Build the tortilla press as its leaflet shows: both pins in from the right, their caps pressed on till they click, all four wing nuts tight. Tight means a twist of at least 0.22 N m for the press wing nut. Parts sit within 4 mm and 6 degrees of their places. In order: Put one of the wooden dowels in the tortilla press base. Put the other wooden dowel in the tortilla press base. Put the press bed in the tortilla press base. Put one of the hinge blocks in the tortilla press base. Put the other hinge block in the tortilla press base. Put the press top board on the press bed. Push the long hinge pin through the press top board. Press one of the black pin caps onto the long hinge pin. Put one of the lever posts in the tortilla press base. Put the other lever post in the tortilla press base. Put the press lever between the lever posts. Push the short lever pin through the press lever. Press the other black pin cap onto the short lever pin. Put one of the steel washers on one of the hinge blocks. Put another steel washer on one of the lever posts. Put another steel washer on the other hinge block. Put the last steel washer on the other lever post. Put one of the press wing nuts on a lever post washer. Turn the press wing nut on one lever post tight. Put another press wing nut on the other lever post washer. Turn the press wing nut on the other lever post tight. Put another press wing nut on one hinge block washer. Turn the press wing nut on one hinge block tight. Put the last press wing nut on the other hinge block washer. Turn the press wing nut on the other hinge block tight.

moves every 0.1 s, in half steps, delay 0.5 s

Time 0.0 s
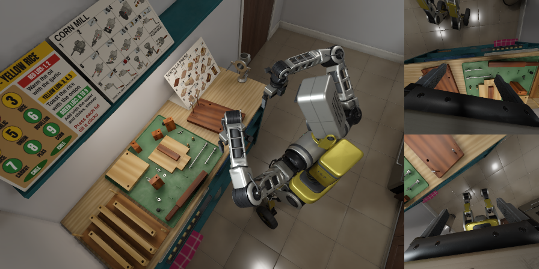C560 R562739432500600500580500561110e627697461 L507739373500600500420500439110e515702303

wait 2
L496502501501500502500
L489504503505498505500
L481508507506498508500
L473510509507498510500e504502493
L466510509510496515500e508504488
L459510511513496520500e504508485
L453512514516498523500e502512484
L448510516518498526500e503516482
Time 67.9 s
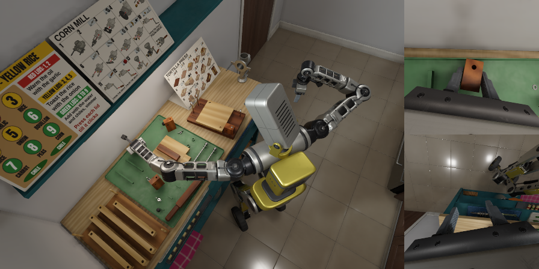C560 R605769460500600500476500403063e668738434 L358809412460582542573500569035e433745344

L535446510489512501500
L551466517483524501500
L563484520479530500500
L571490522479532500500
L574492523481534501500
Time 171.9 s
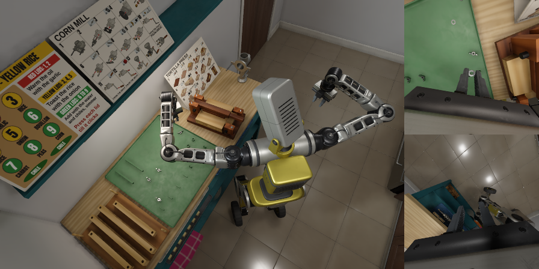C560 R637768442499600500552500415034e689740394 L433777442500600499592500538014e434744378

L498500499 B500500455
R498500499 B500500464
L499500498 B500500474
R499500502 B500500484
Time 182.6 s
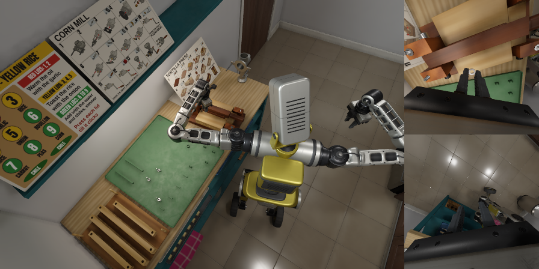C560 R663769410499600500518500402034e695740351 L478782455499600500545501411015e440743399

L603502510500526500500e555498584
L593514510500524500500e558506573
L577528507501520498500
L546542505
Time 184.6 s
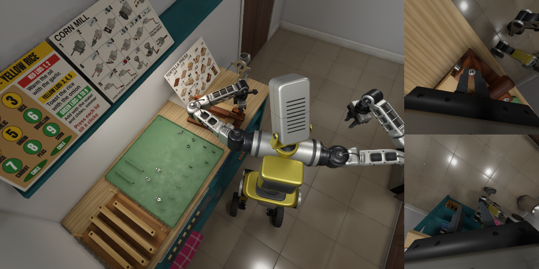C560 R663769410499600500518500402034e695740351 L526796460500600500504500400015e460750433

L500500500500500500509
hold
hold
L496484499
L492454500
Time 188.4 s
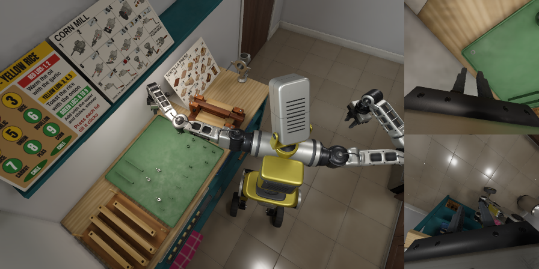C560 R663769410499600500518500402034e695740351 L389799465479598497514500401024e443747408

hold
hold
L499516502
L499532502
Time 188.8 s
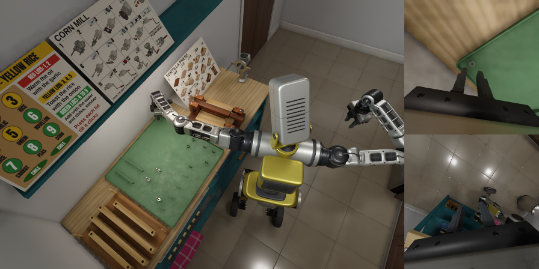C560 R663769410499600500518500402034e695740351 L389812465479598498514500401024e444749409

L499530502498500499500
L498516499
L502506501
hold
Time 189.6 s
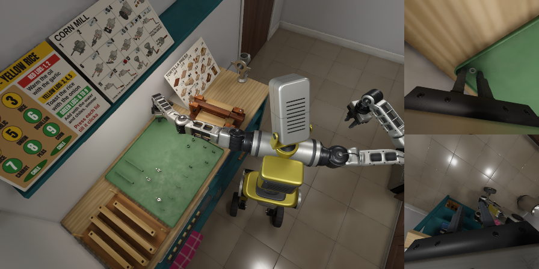C560 R663769410499600500518500402034e695740351 L389818466479598497514500401024e445751412

hold
L500504500500500500497
hold
L500504500500500500497
hold
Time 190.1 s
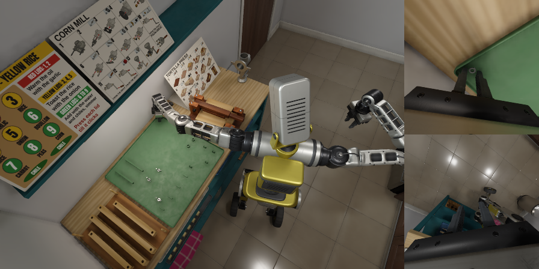C560 R663769410499600500518500402034e695740351 L389818465479598497514500401018e445751411

L500502500
L500492500
L500482500
L500484500
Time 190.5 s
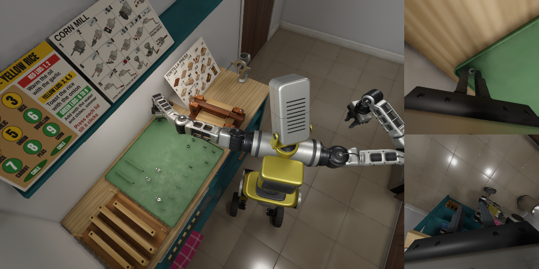C560 R663769410499600500518500402034e695740351 L389818466479598497514500401014e445751411

hold
hold
hold
L500510500
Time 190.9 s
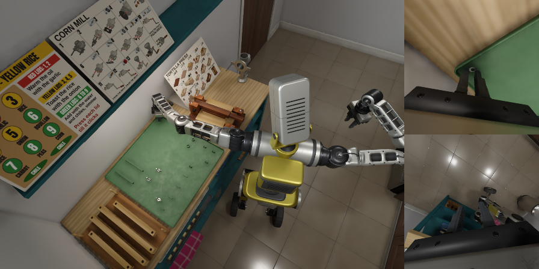C560 R663769410499600500518500402034e695740351 L389816466479598497514500401014e445750411

L500520500499500498508
L502516501
hold
hold
hold
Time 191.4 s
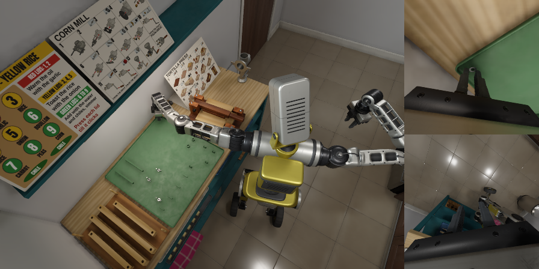C560 R663769410499600500518500402034e695740351 L389815466479598497514500401014e445750411

L504500501
L508500502
L506502500
L502504499
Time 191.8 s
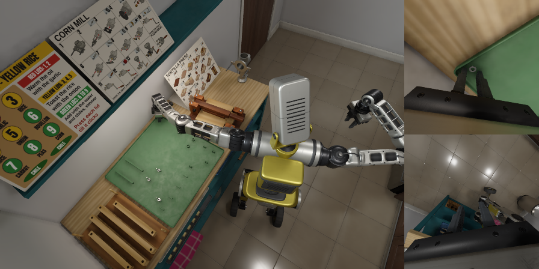C560 R663769410499600500518500402034e695740351 L389818466480598497514500401022e445751412

hold
hold
L502504501500500500497
L502504501500500500496
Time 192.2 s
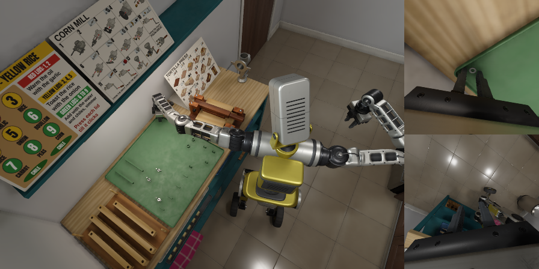C560 R663769410499600500518500402034e695740351 L391818466480598497514500401022e445751411

hold
L499504502500500500497
hold
L499504502500500500497
hold
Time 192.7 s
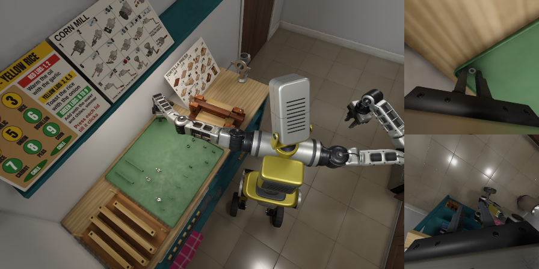C560 R663769410499600500518500402034e695740351 L391818466479598497514500401018e445751411

hold
L500502500500500500496
L500492500500500500509
L500482500
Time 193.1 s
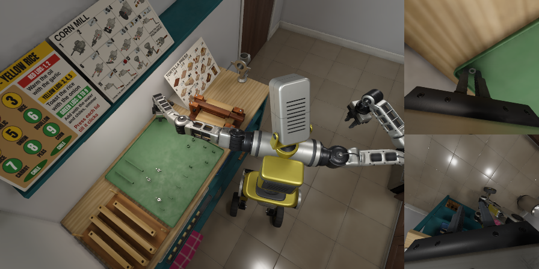C560 R663769410499600500518500402034e695740351 L391818466479598497514500401014e445751411

L500484500
hold
hold
hold
hold
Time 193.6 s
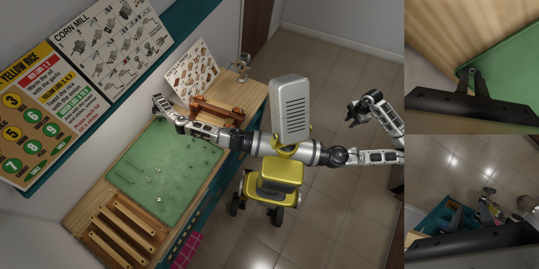C560 R663769410499600500518500402034e695740351 L391816466480598497514500401014e444750410

L504470501
L512442501500504500500
L529440502499516498500
L544454506499528496500
L554464507499534498500
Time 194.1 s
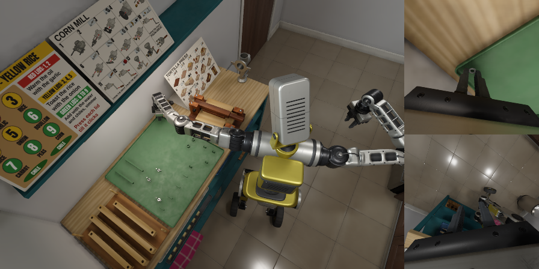C560 R663769410499600500518500402034e695740351 L391815466479598497514500401014e444750410

L560466507499534498500
L564466508499534496500
L564468510501536496500
L562468509501536498500
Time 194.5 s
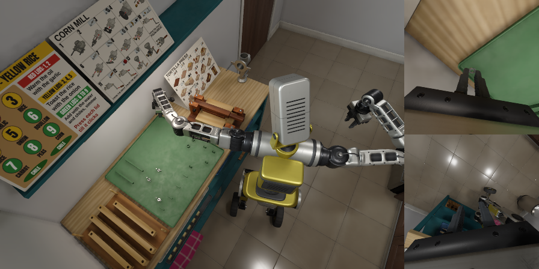C560 R663769410499600500518500402034e695740351 L397803467480598499502499400014e442745404

L562468507501534498500
L562468507501534498500
L562468507500536500500
L564468508500536500500
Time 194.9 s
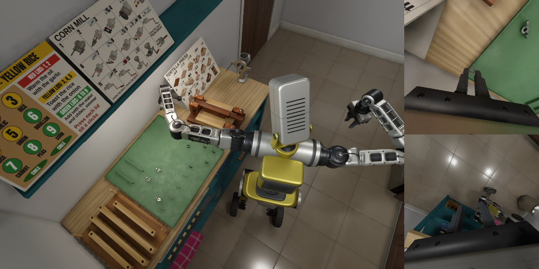C560 R663769410499600500518500402034e695740351 L411796468482598504475500403014e440741397

L562466509500534500500
L562466509500534500500
L562468509502536501500
L562468507501536502500
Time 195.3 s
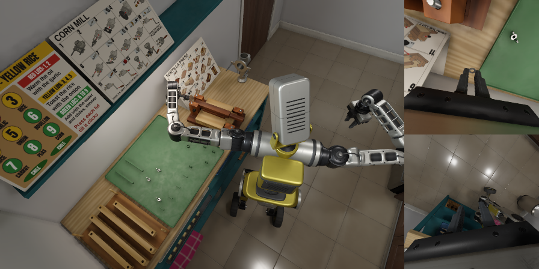C560 R663769410499600500518500402034e695740351 L425789470484598509450500414014e439739393

L560472507501534502500
L546490507500526500500
L528506504500516500500
L514510502
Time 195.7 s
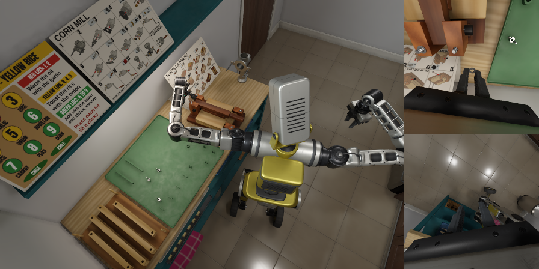C560 R663769410499600500518500402034e695740351 L439781472487598514428500430014e439738393

hold
L500500500
hold
hold
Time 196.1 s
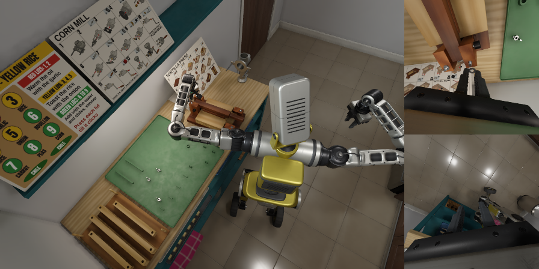C560 R663769410499600500518500402034e695740351 L449778473488598517416499446014e440739395

hold
L500508500
L500514500
L500516500
L500516500
L500518500e499506498
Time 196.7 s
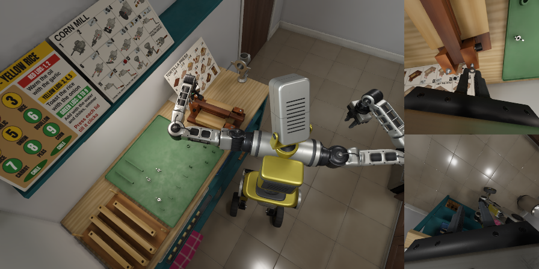C560 R663769410499600500518500402034e695740351 L449779473488598517416499446014e440739395

L500516500
L500510500
hold
L500502500
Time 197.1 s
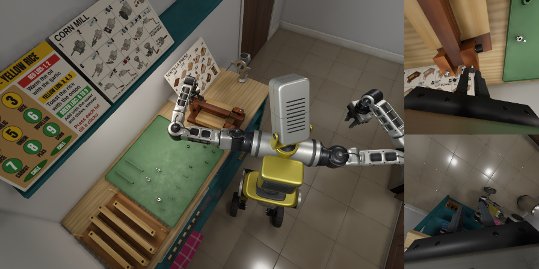C560 R663769410499600500518500402034e695740351 L449782473488598517416499446014e440739394

hold
L499502502500500500510
hold
hold
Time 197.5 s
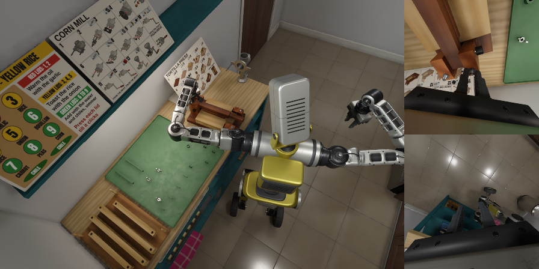C560 R663769410499600500518500402034e695740351 L449784473488598517416499446014e439739394

L500502500
L500498500
L499474498
L496452493500496500500
L492468485501484496500
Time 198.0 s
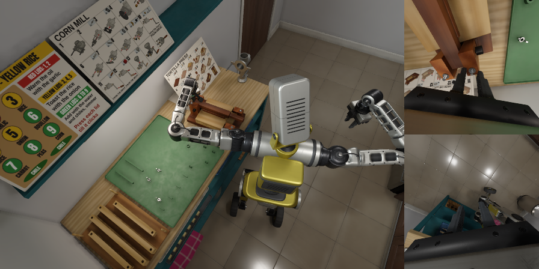C560 R663769410499600500518500402034e695740351 L449784473489598517416500446024e439740394

L488498478500472492500
L483516472498466491500
L482520470498464491500
L483520470500464492500
L483520470500466494500
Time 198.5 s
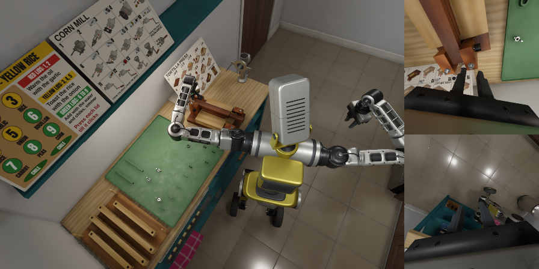C560 R663769410499600500518500402034e695740351 L449778472488598517417500444024e440740394

L482522470498466493500
L482522470498466493500e499496473
L482522470498464493500e499498473
L483520470500464494505
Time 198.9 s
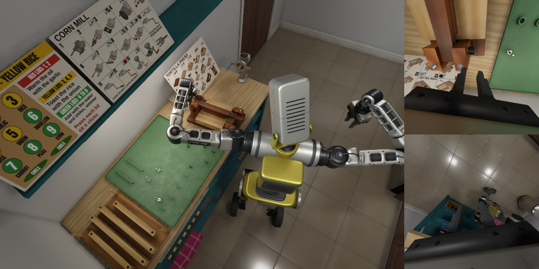C560 R663769410499600500518500402034e695740351 L445782465491599514438505422024e439736387

L484520468498466493500
L483522470498466493500
L482522470497464495500
L482520470497464495500
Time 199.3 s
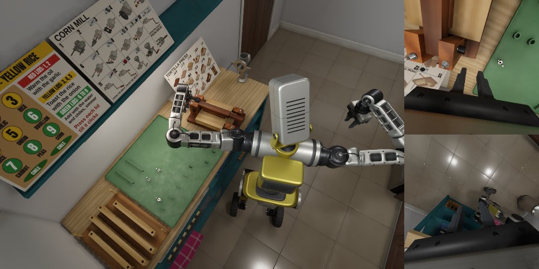C560 R663768410499600500518500402034e695740351 L441786458493599510461507408024e439735381

L482520470497466495500
L482522470497466495500
L484522468497464497500
L483520470497464497500
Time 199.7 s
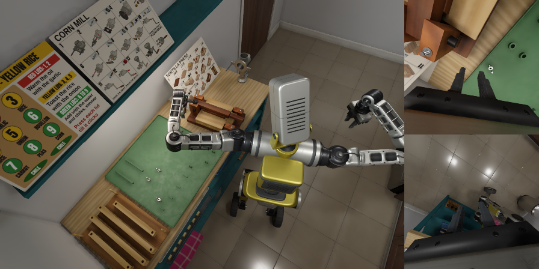C560 R663769410499600500518500402034e695740351 L437791452495600508484507402029e439733377

L483522472497466497500e502502486
L483524472497466497500
L486528477497470497500
L489534480497478497500
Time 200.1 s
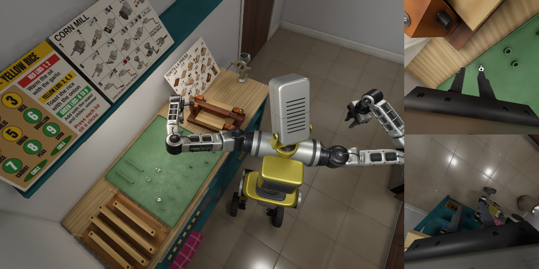C560 R663769410499600500518500402034e695740351 L433796445497600504515504401029e440731371

L493544488499488498500
L496546493
L499528498
L500508500
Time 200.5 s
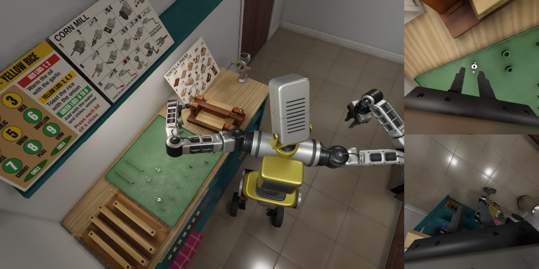C560 R663769410499600500518500402034e695740351 L429802439499600501540501408029e441731369

hold
hold
L502520501
L502538501
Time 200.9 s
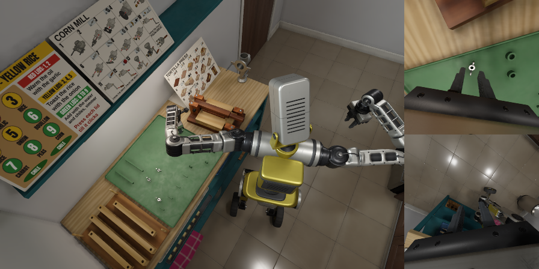C560 R663769410499600500518500402034e695740351 L428810437500600500545500411029e440731370

L500538500
L500528500499500502500
L500514500
hold
hold
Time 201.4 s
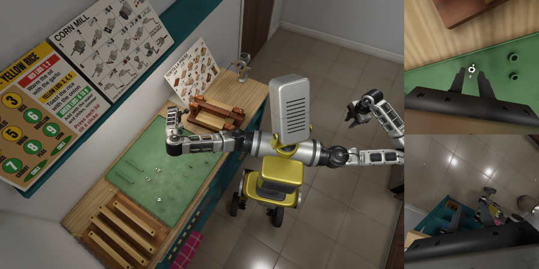C560 R663769410499600500518500402034e695740351 L428814437500600500545500411029e440732371

L500500500500500500470
hold
hold
hold
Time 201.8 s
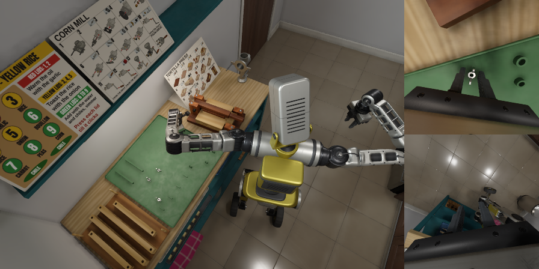C560 R663769410499600500518500402034e695740351 L428818437499600500545500411029e440732373

L500494500
L500468500e502500486
L500438500e504494478
L500414500e505492474
L502402501e506488479
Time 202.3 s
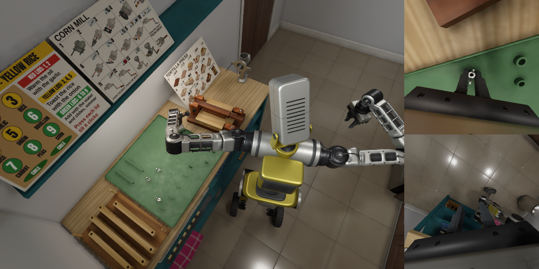C560 R663769410499600500518500402034e695740351 L428818437499600500545500411015e440732373

L504398507
L510402515
L520416531500492500500
L532432549500482500500
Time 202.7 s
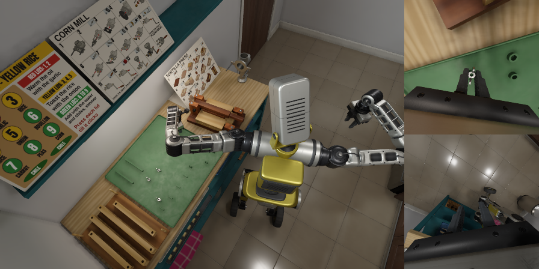C560 R663768410499600500518500402034e695740351 L428806437499600500545500411015e440731368

L542454566499474498500
L549474576501468498500
L553488584500466500500e494536588
L557494587500466500500e499550598
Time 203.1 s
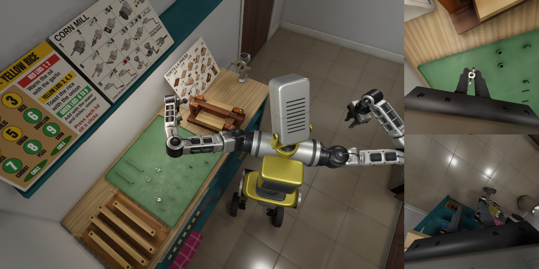C560 R663769410499600500518500402034e695740351 L431784440499600500547501412015e441728369

L558496589500466500500
L557496587500466500500
L557498587502466501500
L553498584501470502500
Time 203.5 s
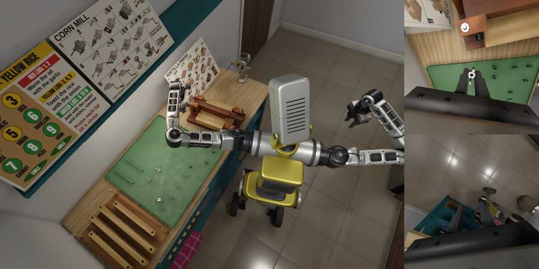C560 R663769410499600500518500402034e695740351 L441777457500600500566500425015e439733386

L531510567499480502500
L510520544500488500500
L500514523
hold
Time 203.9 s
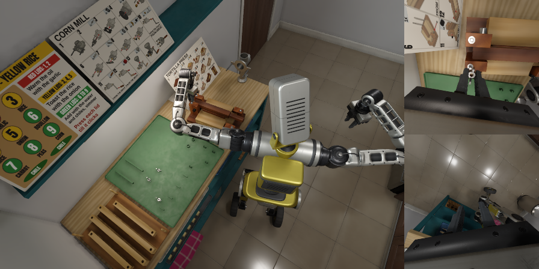C560 R663769410499600500518500402034e695740351 L452776474500600500581499442015e442743403

L500502500
hold
hold
L498510499
